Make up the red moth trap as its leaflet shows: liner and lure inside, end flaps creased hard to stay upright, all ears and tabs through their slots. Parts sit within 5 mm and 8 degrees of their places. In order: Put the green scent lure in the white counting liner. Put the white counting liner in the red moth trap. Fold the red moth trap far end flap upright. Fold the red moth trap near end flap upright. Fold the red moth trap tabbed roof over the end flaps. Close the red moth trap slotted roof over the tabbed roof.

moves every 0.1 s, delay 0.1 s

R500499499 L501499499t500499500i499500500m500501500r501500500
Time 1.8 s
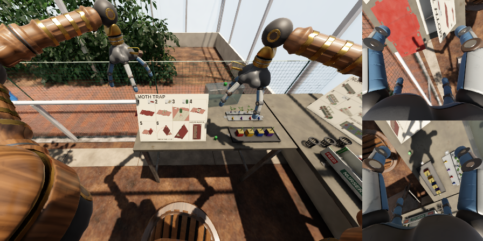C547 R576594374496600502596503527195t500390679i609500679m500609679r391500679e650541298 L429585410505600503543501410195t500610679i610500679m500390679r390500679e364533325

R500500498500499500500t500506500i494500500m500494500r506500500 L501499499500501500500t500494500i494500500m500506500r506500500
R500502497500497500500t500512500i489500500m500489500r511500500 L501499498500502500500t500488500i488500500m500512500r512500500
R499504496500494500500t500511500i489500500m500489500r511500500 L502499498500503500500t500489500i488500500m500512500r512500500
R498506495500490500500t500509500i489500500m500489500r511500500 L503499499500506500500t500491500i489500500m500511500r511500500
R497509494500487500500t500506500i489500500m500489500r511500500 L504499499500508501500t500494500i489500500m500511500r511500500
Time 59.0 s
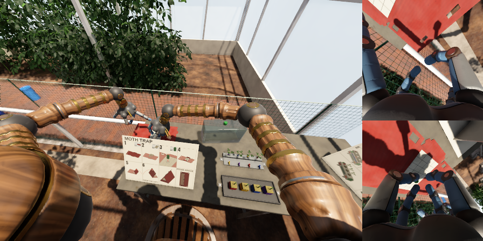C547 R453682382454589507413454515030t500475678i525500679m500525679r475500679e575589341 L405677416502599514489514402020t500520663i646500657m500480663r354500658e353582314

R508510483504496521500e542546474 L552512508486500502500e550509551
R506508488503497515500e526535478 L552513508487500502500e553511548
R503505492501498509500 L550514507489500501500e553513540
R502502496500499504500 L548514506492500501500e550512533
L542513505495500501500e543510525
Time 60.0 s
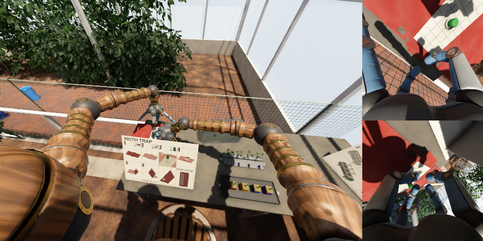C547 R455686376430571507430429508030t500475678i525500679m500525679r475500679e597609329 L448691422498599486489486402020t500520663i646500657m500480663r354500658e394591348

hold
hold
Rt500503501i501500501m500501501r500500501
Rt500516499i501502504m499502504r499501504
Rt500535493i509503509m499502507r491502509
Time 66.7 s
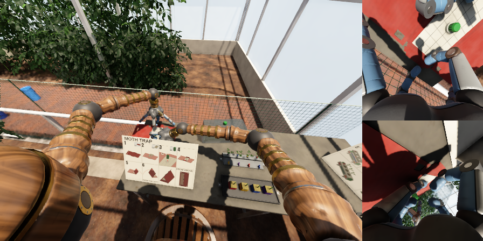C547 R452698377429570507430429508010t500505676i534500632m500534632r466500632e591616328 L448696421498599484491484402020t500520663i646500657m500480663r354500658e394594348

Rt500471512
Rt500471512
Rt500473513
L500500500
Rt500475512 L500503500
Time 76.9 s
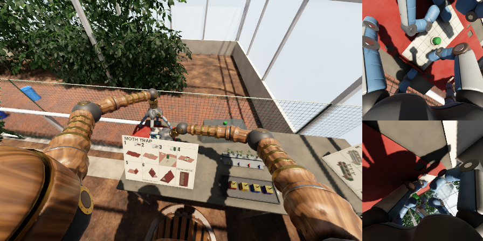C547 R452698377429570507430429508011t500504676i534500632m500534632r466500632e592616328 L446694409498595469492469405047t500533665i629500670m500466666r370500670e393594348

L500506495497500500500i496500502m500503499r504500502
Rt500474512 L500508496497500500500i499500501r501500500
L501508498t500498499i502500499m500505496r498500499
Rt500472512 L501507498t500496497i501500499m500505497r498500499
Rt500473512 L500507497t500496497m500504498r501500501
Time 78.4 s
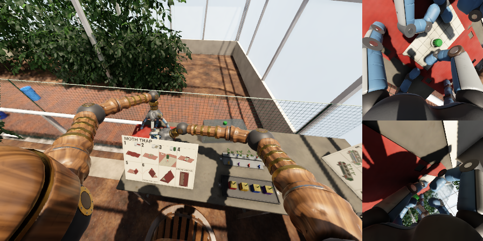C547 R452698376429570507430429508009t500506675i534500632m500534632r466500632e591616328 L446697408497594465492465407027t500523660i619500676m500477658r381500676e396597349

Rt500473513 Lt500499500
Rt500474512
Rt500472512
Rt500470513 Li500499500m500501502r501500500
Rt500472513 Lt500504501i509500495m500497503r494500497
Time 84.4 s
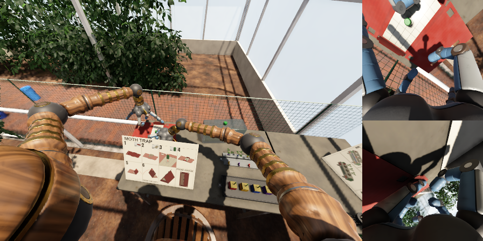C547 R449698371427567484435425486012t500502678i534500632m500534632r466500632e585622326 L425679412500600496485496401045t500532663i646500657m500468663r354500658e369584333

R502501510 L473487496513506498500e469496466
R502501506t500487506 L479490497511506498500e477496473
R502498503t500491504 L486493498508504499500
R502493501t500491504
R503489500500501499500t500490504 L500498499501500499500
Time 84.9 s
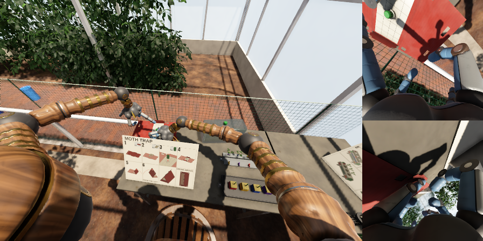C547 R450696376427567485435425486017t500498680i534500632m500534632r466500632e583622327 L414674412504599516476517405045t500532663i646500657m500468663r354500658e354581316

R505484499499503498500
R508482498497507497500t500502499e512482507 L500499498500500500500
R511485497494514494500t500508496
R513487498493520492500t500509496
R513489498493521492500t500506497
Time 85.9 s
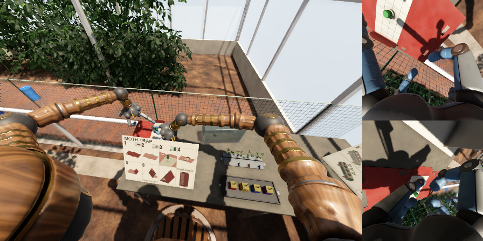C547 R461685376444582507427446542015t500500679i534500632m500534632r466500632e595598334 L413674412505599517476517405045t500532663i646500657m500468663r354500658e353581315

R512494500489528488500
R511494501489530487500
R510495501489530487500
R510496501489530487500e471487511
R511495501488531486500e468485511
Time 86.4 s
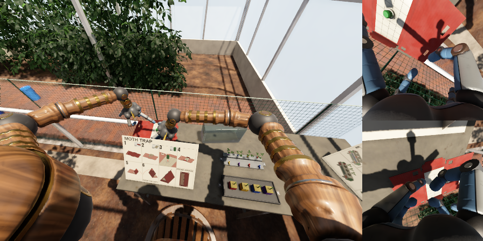C547 R468683377470594513454474585015t500500679i534500632m500534632r466500632e589597337 L413674412505599517476517405045t500532663i646500657m500468663r354500658e353582315

R511495501488531487500e467489509
R510496500489529487500e467493507
R509496501491525489500e472495505
R506497500493518492500e478497503
R504498499495510495500
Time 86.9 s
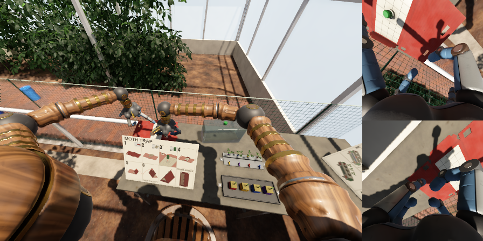C547 R474681378497600503502497600015t500500679i534500632m500534632r466500632e574591341 L414674412505599517476517405045t500532663i646500657m500468663r354500658e353581315

R503498499498504498500
R501499498
hold
hold
hold
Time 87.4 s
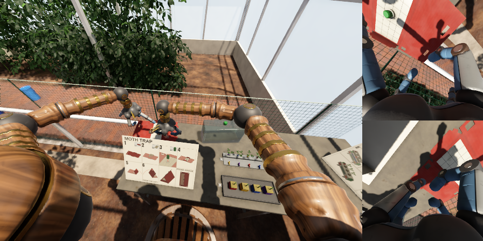C547 R475681378500600500508500600015t500500679i534500632m500534632r466500632e571591341 L413674412505598517476517405045t500532663i646500657m500468663r354500658e353581315

hold
hold
R501500499
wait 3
Lt500496502i495500505m500501502r505500504
Lt500481506i472498520m500496513r522499516
Lt500461505i428496534m499496522r571498533
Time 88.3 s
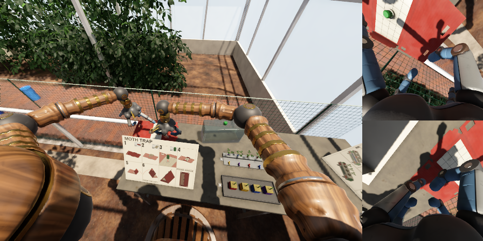C547 R475681378500600500508500600015t500500679i534500632m500534632r466500632e571591341 L413674412505599517476517405044t500531663i646500658m500468663r355500658e353581315

Lt500445493i403495529m499502522r597497529
Lt500457490i411496514m499503514r591497516
Li444498501m500506505
Lm500509499r526499498
Lt500498499i490500498m500508497r510500498
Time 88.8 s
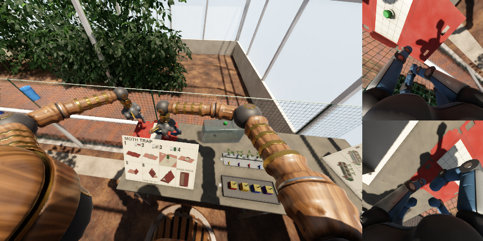C547 R475681378500600500508500600015t500500679i534500632m500534632r466500632e571591341 L413674412505599517476517405000t500474661i541495691m499465690r458497691e353581315

Lt500503502i484502488m500510489r516501488
Lt500516511i493504471m500507470r507503470
Lt500524516i503505451m501499451r497503451
Lt500521515i512503458m501497455r488502458
Lt500517511m501503462r488501475
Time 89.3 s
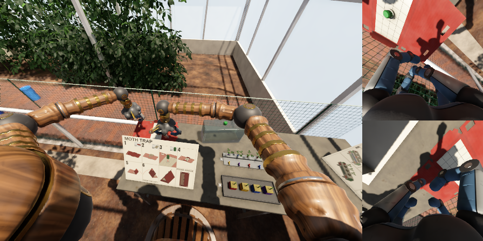C547 R475681378500600500508500600015t500500679i534500632m500534632r466500632e571591341 L413674412505599517476517405000t500478664i521499662m499466670r479499661e353581315

Lt500509504i507500492m500496486
Li505500496m500496495r496500496
Lt500505503i503500496m500497498r498500495
Rt500495503i503500505m500501505r498500506 Li502500496
Rt500469510i521500529m500511525r480500529 Lr499500498
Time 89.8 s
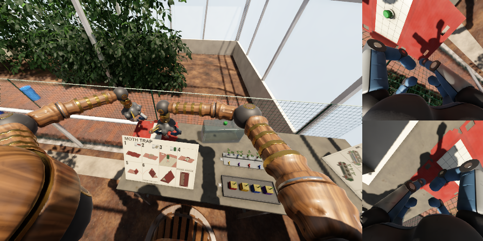C547 R475681378500600500508500600015t500500679i534500632m500534632r466500632e571591341 L413674412505598517476517405014t500500678i534500634m500466632r467500634e353581315

Rt500430511i564500543m500540545r437500543
Rt500405499i593500528m500560541r407500528
Rt500421490i588500500m500559522r412500500
Ri552500485m500536505r448500485
Ri521500487r479500487
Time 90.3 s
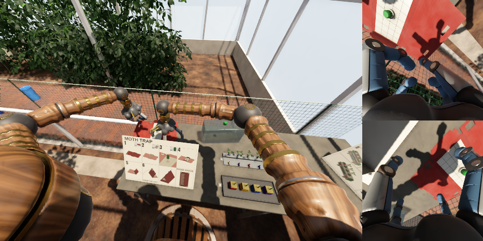C547 R475681378500600500508500600177t500399683i631500669m500596680r370500669e571591341 L413674412505599517476517405015t500500679i535500632m500466632r466500632e353581315

Rt500495498i510500492m500510499r490500492
Rt500497499
hold
Rt500506500m500498499
R500499499t500513501m500492500 L502499499501503499500
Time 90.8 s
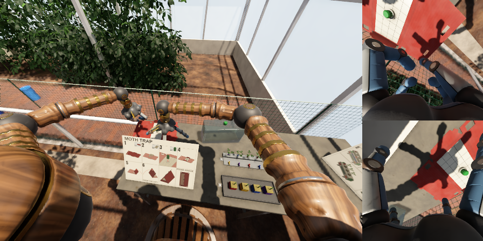C547 R475681378500600500508500600195t500389678i645500658m500610679r355500658e571591341 L413674412505599517476517405015t500500679i535500632m500466632r466500632e353581315

R499499499t500513500m500489500 L503499500502506498500
R497500499501500500500t500510500m500489500 L505501500503510497500
R496500499t500506500m500489500 L508502501504514495500
R496501499501500500500t500505500m500489500 L509502501504516494500
R496501499501500500500t500505500m500489500 L509502502505517493500e499513494
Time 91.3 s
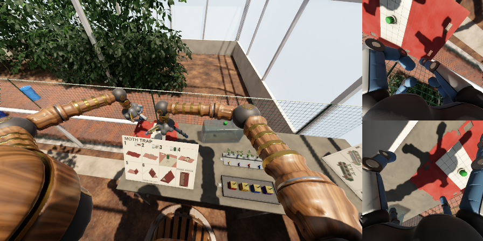C547 R473681378500600501508499600171t500405679i646500658m500595679r355500658e570591341 L416675412512597519462523410015t500500679i535500632m500466632r466500632e352585312

R496501499501500500500t500506500m500489500 L509502502505518493500e499514493
R496500499501500500500t500507500m500489500 L509503501505518493500e501516495
R495500498501500500500t500507500m500489500 L510503501505518493500
R495501498502500500500t500508500m500489500 L509503502505518493500
R495501499t500508500m500489500 L509503502505518493500
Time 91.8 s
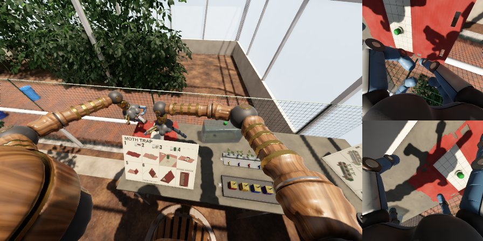C547 R471682378500600502508498600145t500414679i646500658m500579679r355500658e567591341 L421676414532593520438536430015t500500679i535500632m500466632r466500632e351592308

R496501499t500508500m500488500 L509502502506518493500
R496500499501499500500t500508500m500488500 L509503502506518493500
R495500499t500508500m500488500 L510503503505518493500e512516508
R495500499501500500500t500508500m500488500 L510503502505518493500
R495501498501500500500t500511500m500487500 L510503503505518494500
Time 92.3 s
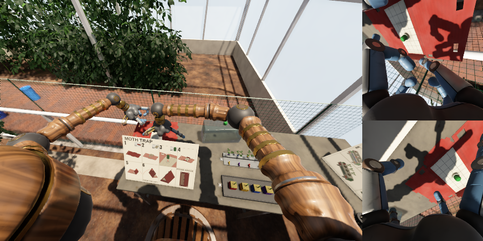C547 R468683378500600504507496600116t500427679i646500658m500562679r355500658e564592341 L427679416550585514424552460015t500500679i535500632m500466632r466500632e355602308

R494501498502500500500t500512500m500487500 L510504502505518494500
R493501499t500512500m500487495 L509503502505518493500
R492502499502499500500t500513499m500487489 L510504502505517494500
R491502499503499500500t500513500 L510505502504515495500e519507519
R490502498t500513497e487499500 L510508501503511496500e517505518
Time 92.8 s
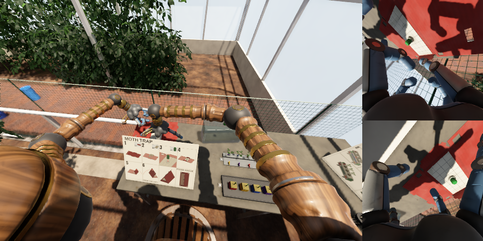C547 R464685378501600507506493600079t500444679i646500658m500542675r355500658e560593341 L432681417564577502423564492015t500500679i535500632m500466632r466500632e363610315

R490502499502500500500t500512492 L510511500502506498500
R490502499503499500500t500505496m500499499 L511514498
R490503498503499500500t500501502i496500504m500496498r504500503 L511516498501501500500
R490503498503499500500t500502497i500499500m499500500r499500499 L511516498
R491503498t500503498m500499500r499500499 L510515498
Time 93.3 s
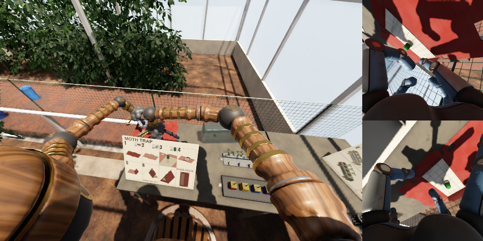C547 R458686378501599511505489599059t500458675i645500658m500537668r355500659e555592340 L438688418567574497426567504015t500500679i535500632m500466632r466500632e370614319

R494505498503500500500t500503497i498500501m500499500r503500502 L507515498
R497507498504500500500t500501498i501500499m500501501r499500499 L505514499
R499509497503500500500t500501497 L503511499e508503506
R500509497503500501500t500500497 L502510498e506501505
R500507497t500500498m500501500 L502507498e506503505
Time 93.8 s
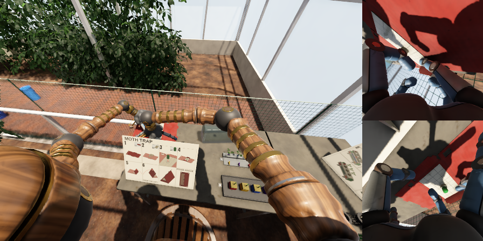C547 R454690378501599516505484599055t500462671i645500658m500536668r356500659e551594340 L441697418567574497426567504013t500499678i535500632m500466632r466500632e373618320

R501504498502500500500 L502506498
R501502499t500501499
Lt500508505
Lt500510506
L502502499t500512507
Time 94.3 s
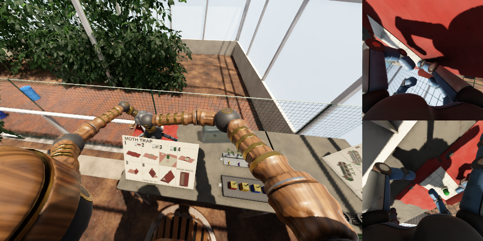C547 R454693378501598519505481598055t500462668i646500658m500537668r355500658e551596339 L441698418567574497426567504007t500492674i535500632m500466632r466500632e374619320

Lt500513508
Lt500515508
R501500500 Lt500515508
R501502500501500500500 L501504498t500518509
R500505499502500500500e496500499 L501505498
R500507499503500500500 L500506498t500520510
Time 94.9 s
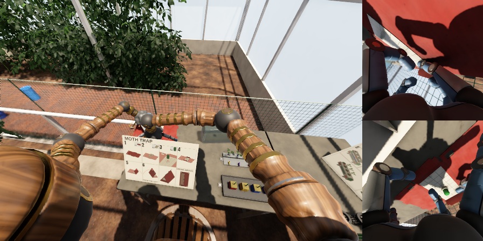C547 R454693378501598520505480598055t500462668i646500658m500537668r355500658e551596340 L441698418567574497426567504007t500493674i535500632m500466632r466500632e374619321

R500508499503500500500 L500507498t500521511
R501507499502500500500 Lt500523511
R501504500 Lt500524512
R501501501501500500500 Lt500525512
R501500503 L500506498t500529514
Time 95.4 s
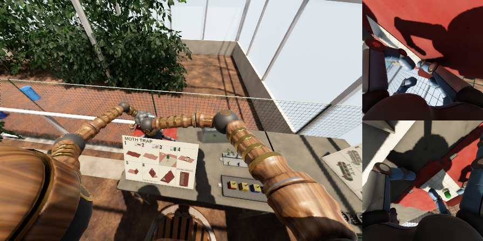C547 R454698378501597524505476597055t500463668i646500658m500537668r355500658e550597339 L441699418568574497426568504006t500492673i535500632m500466632r466500632e374619321

R501500504t500499501 Lt500530514
R501500504t500498501 Lt500531515
R501500504 Lt500533515
R501500504 Lt500533515
R501500503
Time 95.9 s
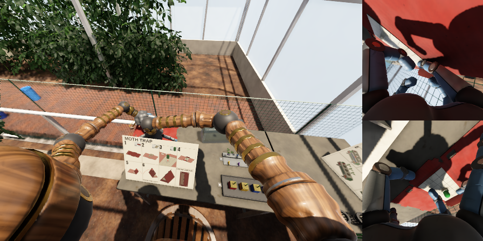C547 R454697380501597524505476597057t500461668i646500658m500537668r355500658e549597340 L441699419568574497427568504008t500494674i535500632m500466632r466500632e374619322

R501499502502500500500t500502500 Lt500533515
R501496502503500500500 Lt500534515
R501494502504500500500t500503499 Lt500536515
R501493502504500500500t500504498
R501492502505500500500t500506497 Lt500538515
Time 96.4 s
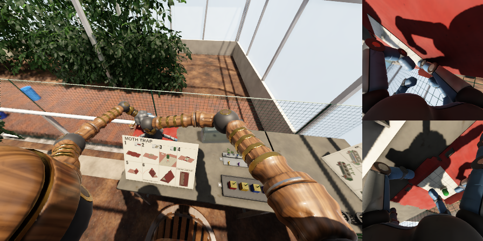C547 R454696381501596527504473596059t500459670i646500658m500537668r355500658e550597340 L441698419568573497427568504008t500494675i535500632m500466632r466500632e374619322

R501492504505501500500e499493502 Lt500536515
R501493505504500500500t500507497
R501494507503500499500t500509496
R501494510
R501495513502500500500t500511495 Lt500533515
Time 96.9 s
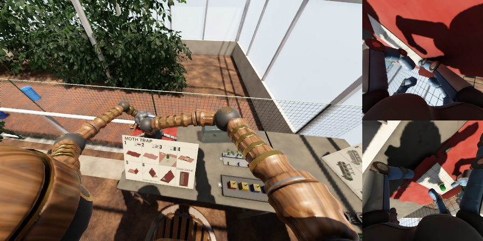C547 R454692382502595533504467594060t500457670i646500658m500537668r355500658e550594341 L441698419568573498427568504010t500496675i535500632m500466632r466500632e374619322

R502496516
R503498517503501500500t500512495 Lt500531514
R501501511t500499501
R501502509502500500500t500495502
R501503508502500500500e497500499 Lt500534514
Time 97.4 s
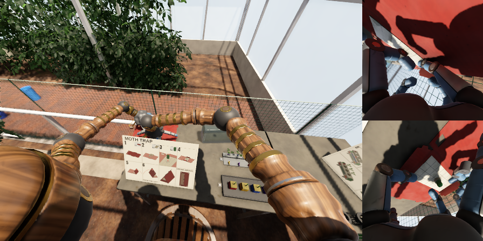C547 R454692389502594535504465594050t500468666i646500658m500537668r355500658e549593340 L440698419568574497427568504009t500494675i535500632m500466632r466500632e374619321

R502506506502500501500t500497501e496500500
R501507504e496504499
R501506502501500500500
R500504500 L502510496499500501500t500534515
hold
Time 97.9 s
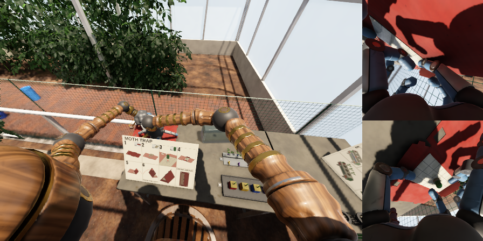C547 R455695392502593537504463593055t500463668i646500658m500537668r355500658e548594340 L440698419568574498426568504010t500496674i535500632m500466632r466500632e374619321

Rt500498502 Lt500533515
Lt500532514
Rt500498501 Lt500530514
R500498499
R500495497500499500500t500498500 L503509496t500530514
R500493491499499500500t500500499 L503508496
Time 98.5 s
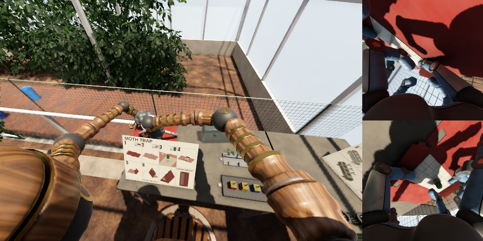C547 R454695392502593537504463593056t500461669i646500658m500537668r355500658e549594340 L440698419568574498427568503009t500494675i535500632m500466632r466500632e374619321

R500493483497499500500
R500496477495499500500 L502507496t500531513
R500501476494500500500e502502499 Lt500532513
R500505480496500500500e499502499 Lt500532513
R500507489498500500500 L502508496t500531513
